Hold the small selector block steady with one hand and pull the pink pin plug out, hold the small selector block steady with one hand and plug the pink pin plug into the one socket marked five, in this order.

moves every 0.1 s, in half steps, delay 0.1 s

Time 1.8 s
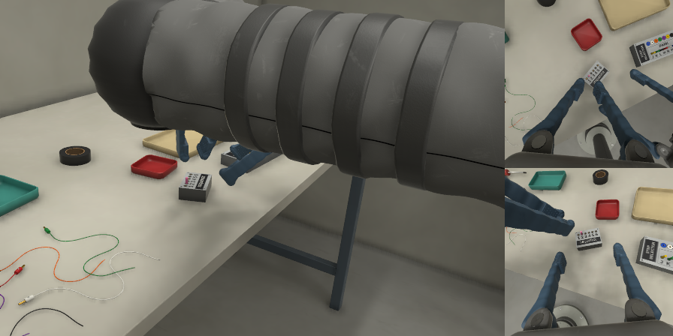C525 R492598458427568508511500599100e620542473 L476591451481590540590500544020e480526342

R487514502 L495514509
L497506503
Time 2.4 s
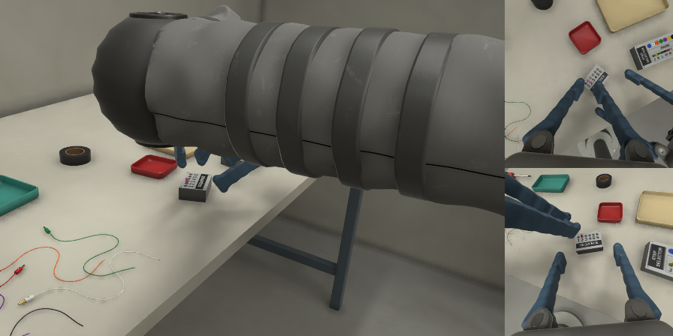C525 R490601458424564507509500600100e620547472 L475594452480588542590500543020e480529342

hold
R492506501 L498510506
R482514503 L497520510
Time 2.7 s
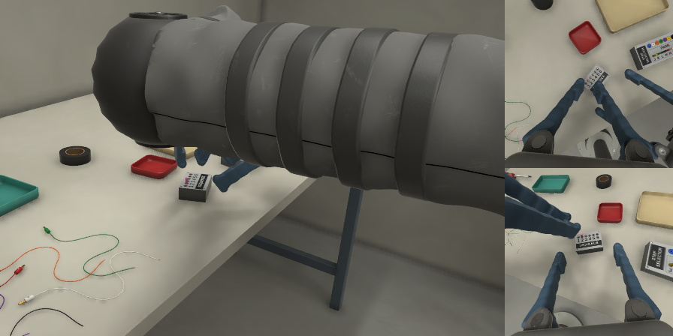C525 R490601458424564507509500600100e620547472 L475594452480588543590500543020e480529342

R471526504e469502490 L493534518
R465532504500500500492e462496489 L492540522
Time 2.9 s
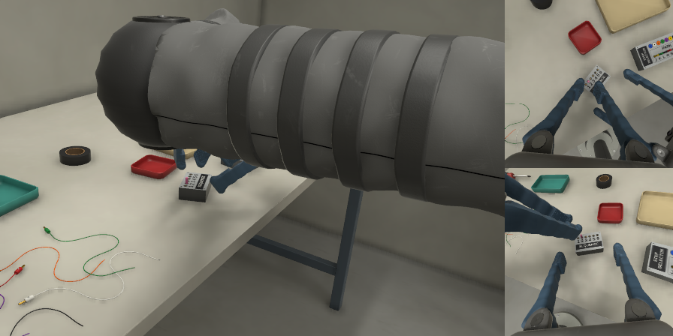C525 R488602458424564507509500600100e619547472 L475596453480588542590500543020e481530343

R463532503 L492542522
R466528503500500500484 L492538519500500500496
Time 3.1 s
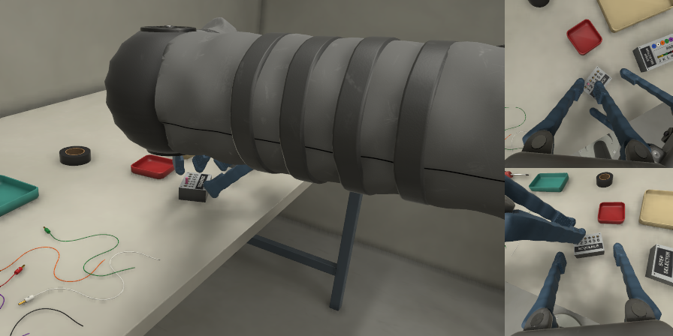C525 R485605459424564507509500600100e616547471 L474599455480588542591500543020e482532344

R473522504 L493532515
R479516503 L495524512
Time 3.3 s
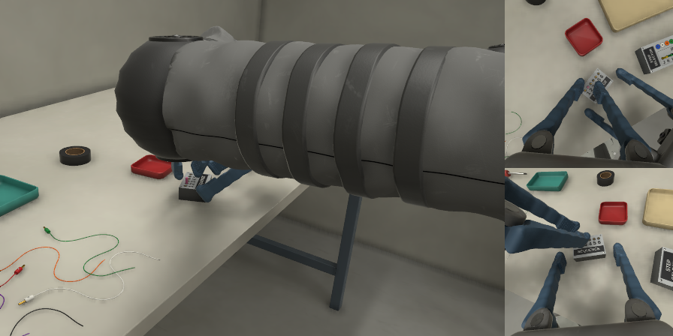C525 R482607459424564507509500600095e613547470 L474602457480589542591500543020e483534346

R487512502 L496514507
R493508499 L499508504
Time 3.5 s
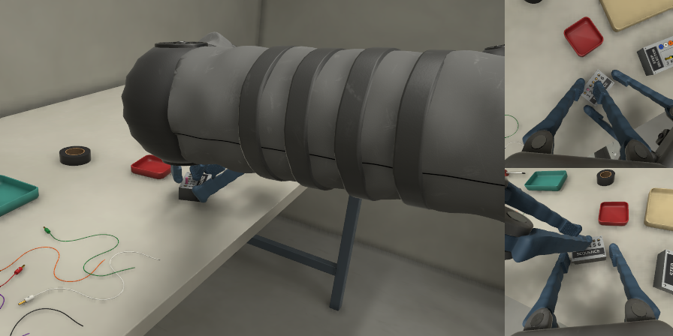C525 R480609459424564507509500600084e611548469 L473604458480589542591500542016e484535347

L499504502
hold
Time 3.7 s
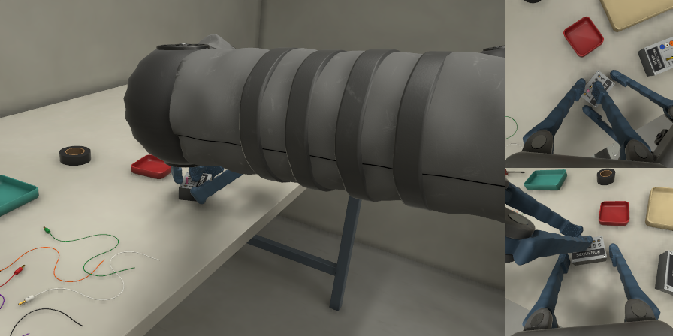C525 R480609459424564507509500600084e610548468 L473605458480588542591500543016e484536348

hold
R500500500500500500478
hold
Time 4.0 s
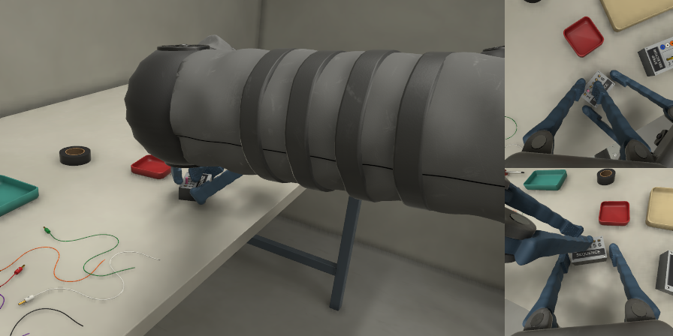C525 R480609459424564507509500600084e610549468 L473605458480588542591500543016e485536348

hold
hold
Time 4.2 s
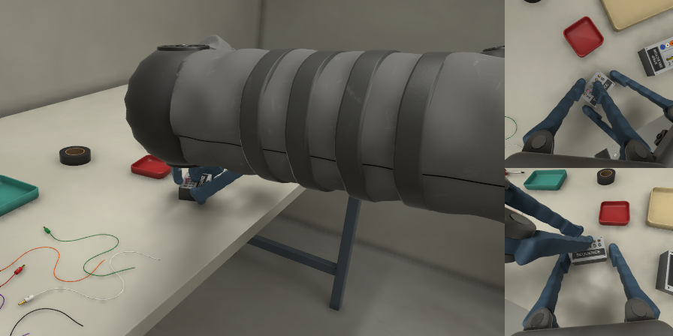C525 R480609459424564507509500600075e610549468 L473605458480588542590500543016e485536348

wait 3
R500500500500500500490
hold
hold
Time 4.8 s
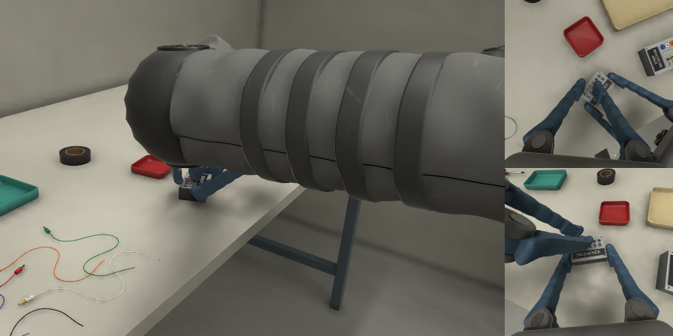C525 R480609459424564507509500600069e610549468 L473605458480588542590500543016e485536348

R500502500
hold
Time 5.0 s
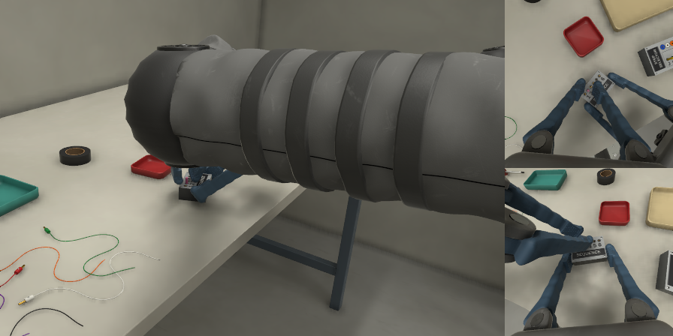C525 R480609459424564507509500600069e610549468 L473605458480588542590500543016e485536348

hold
hold
L500500500500500500484
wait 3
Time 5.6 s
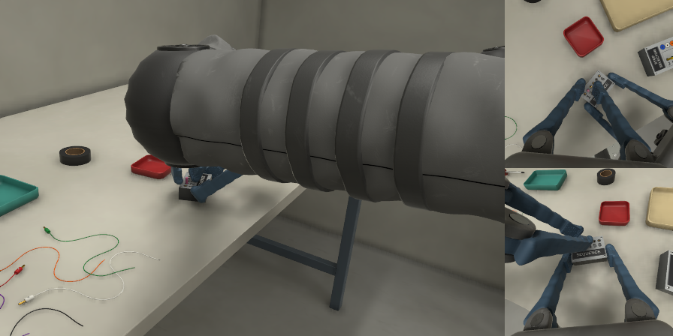C525 R480609459424564507509500600069e610549468 L473605458480588542590500543016e485536348

hold
hold
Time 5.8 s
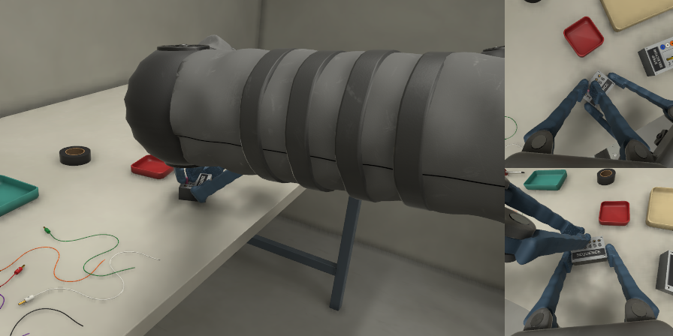C525 R480609459423564507509500600069e610549468 L473605458480588542590500543003e484536348

hold
L500496500
L500492500
L500486500
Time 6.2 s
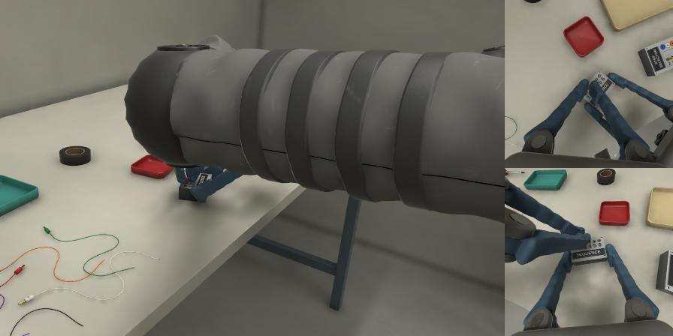C525 R480609459423564507509500600069e610549468 L473605458480588542590500543003e484536348

L500480500
L502476501
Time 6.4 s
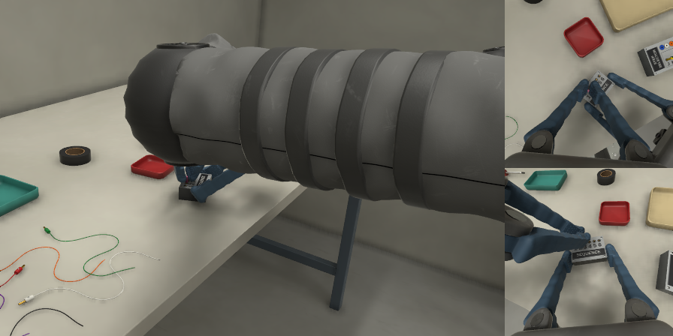C525 R480609459423564507509500600069e610549468 L473604458480588542590500543003e484535348

L500474500
L500476500
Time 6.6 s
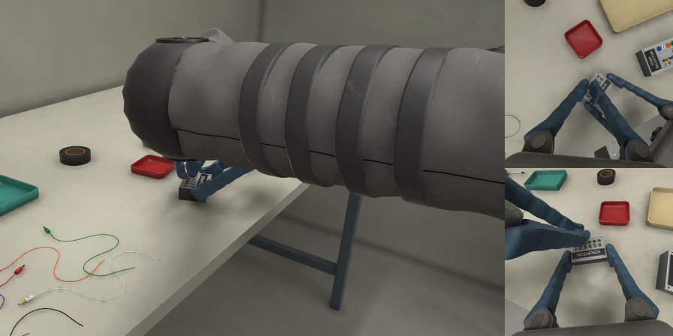C525 R480609459423564507509500600069e610549468 L473602458480588542590500543003e484534348

L500480503
L500486506
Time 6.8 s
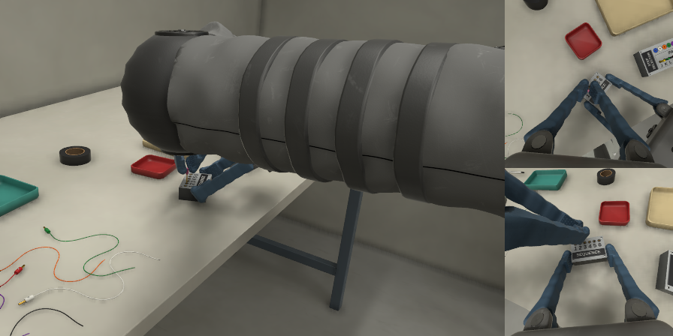C525 R480609459424564507509500600069e610549468 L473600458480588542590500543003e484533347

L501490514
L502494523
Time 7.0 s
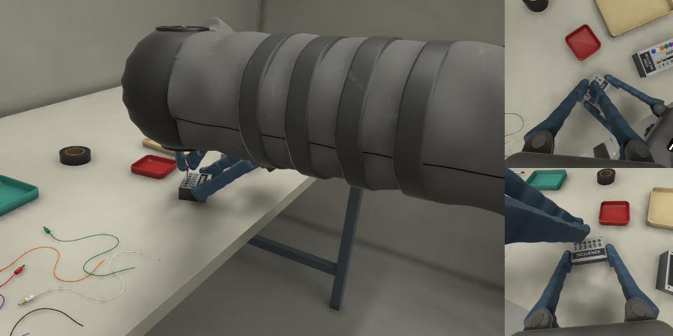C525 R480609459424564507509500600069e610549468 L473599459480588542591500543003e484532348

L503498531
L503502534
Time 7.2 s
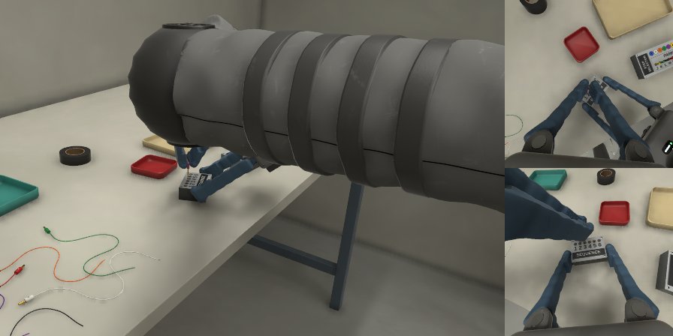C525 R480609459424564507509500600069e610549468 L473598461480589542591500542003e485532349

L502504528502500501500
L502506520
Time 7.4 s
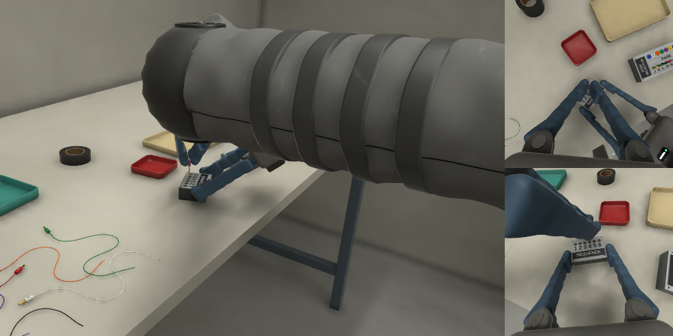C525 R480609459424564507509500600069e610549468 L473598463480589542591500542003e487532352

L500506513
L499504507
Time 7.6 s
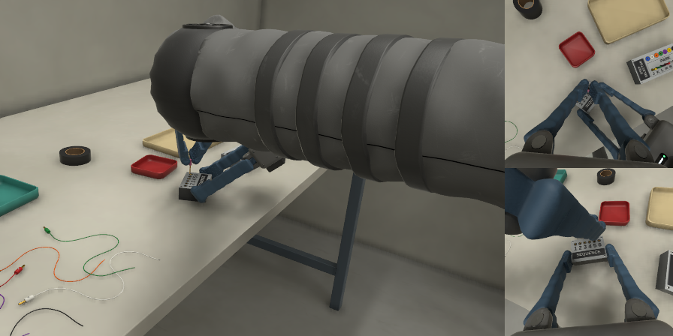C525 R480609459424564507509500600069e610549468 L474599465480588543591500542003e488532354

hold
hold
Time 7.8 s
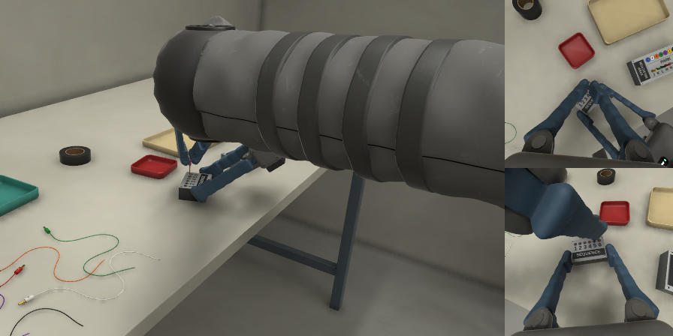C525 R480609459424564507509500600069e610549468 L473599465480588543590500543003e489533355

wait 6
L500502500
L502504501
L502506501
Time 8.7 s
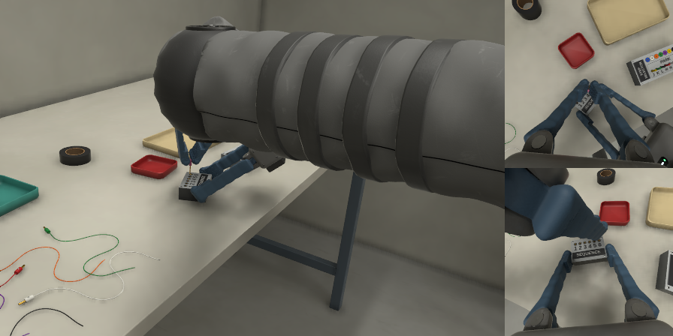C525 R480609459424564507509500600069e610549468 L474599466480588543591500543003e489533355

L502508501
L500510500
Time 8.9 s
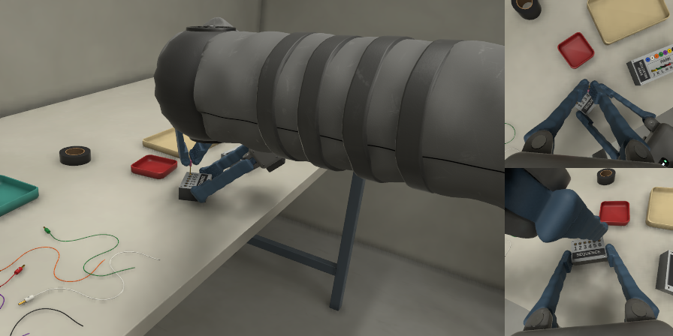C525 R480609459424564507509500600069e610549468 L474600466480588543591500543003e489533355

L500512500
L500514500
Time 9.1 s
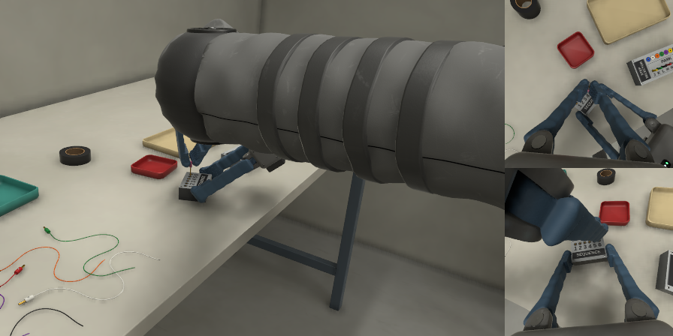C525 R480609459424564507509500600069e610549468 L474600466480588543591500543003e489533355

L500514500
L500514500
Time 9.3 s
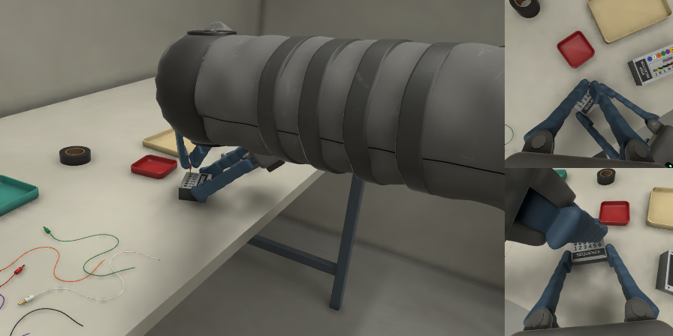C525 R480609459424564507509500600069e610549468 L474601466480588543591500543003e489534355

L500514500
L500516500
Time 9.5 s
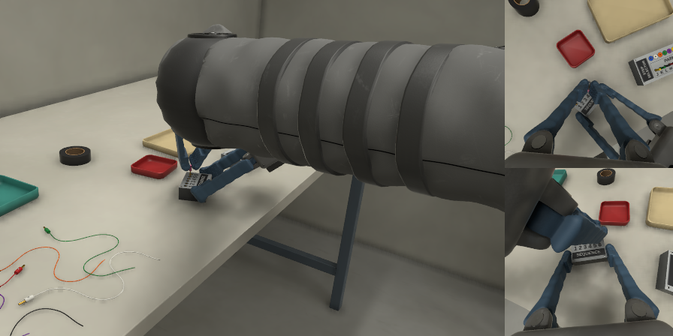C525 R480609459424564507509500600069e610549468 L474602466480588543590500543003e489534355

L500514500
L500512500
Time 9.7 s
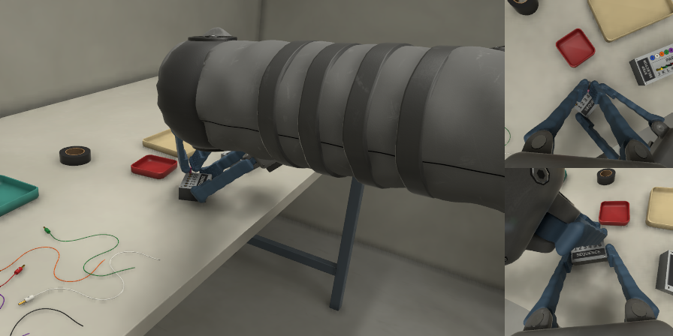C525 R480609459424564507509500600069e610549468 L474603466480588543590500543003e490535355

L500514500
L500514500
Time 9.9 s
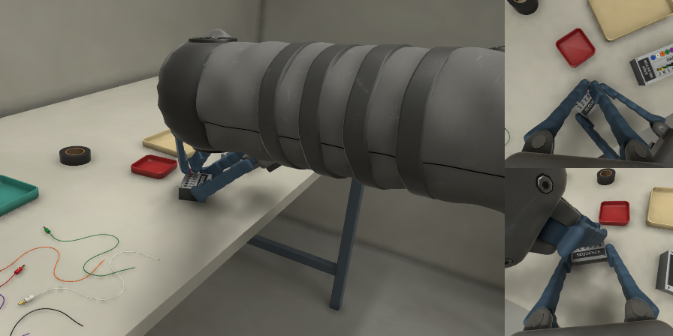C525 R480609459424564507509500600069e610549468 L474604466480588543590500543003e490535355

L500516500
hold
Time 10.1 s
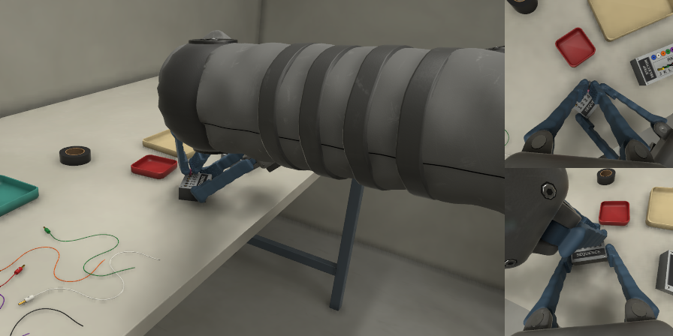C525 R480609459424564507509500600069e610549468 L474604466480588543591500543003e490536355

hold
hold
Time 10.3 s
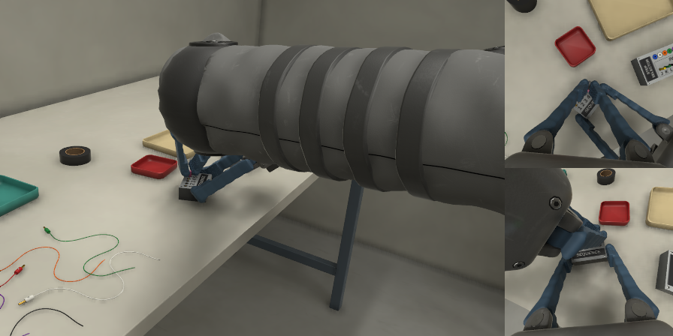C525 R480609459424564507509500600069e610549468 L474605466480588543591500543003e490536355

L500500500
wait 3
L500500500500500500510
L500500500500500500508
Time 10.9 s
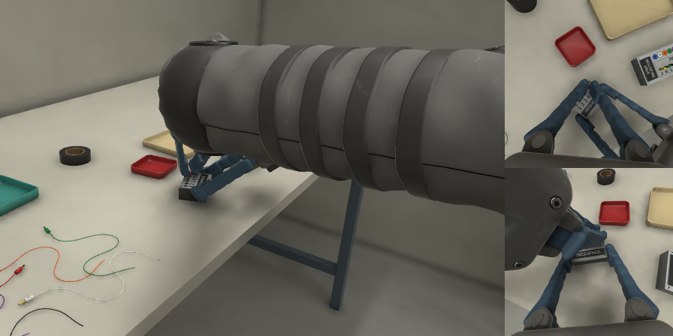C525 R480609459424564507509500600069e610549468 L474605466480588543591500543003e490536355

hold
hold
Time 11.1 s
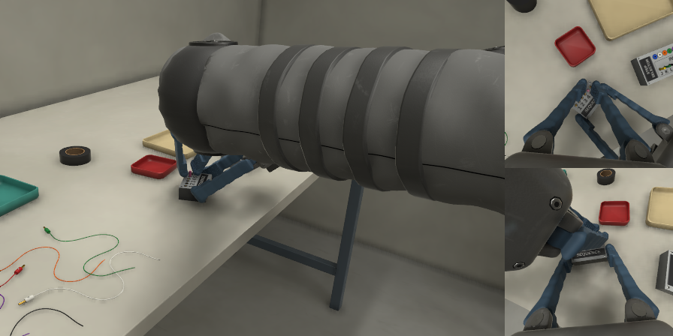C525 R480609459424564507509500600069e610549468 L474605466480588543591500542016e490536355

L500496500
L500484500
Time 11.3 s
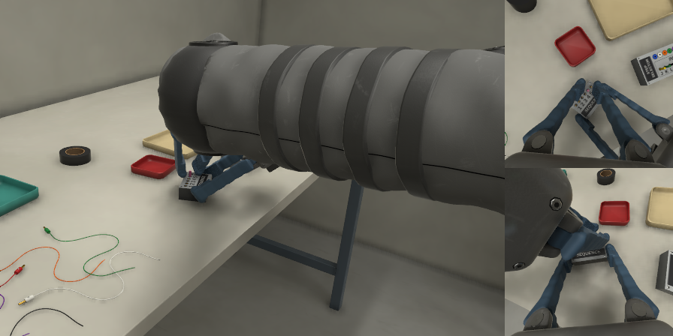C525 R480609459424564507509500600069e610549468 L474605466480588543591500542014e490536355

R500502500500500500521 L500466500500500500511
L501444498
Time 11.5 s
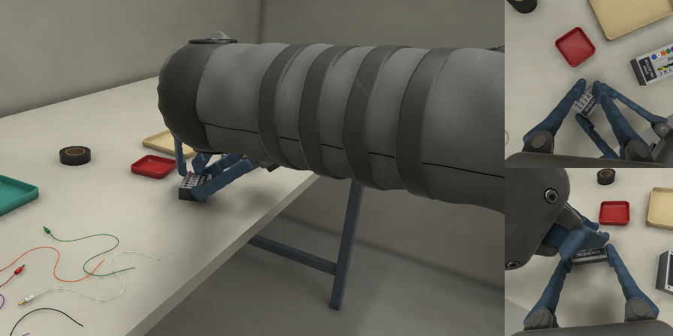C525 R480609459424564507509500600069e610549468 L474604466480588543591500543014e490535355

R500500500 L501426496500500500531
R500494500 L505416491
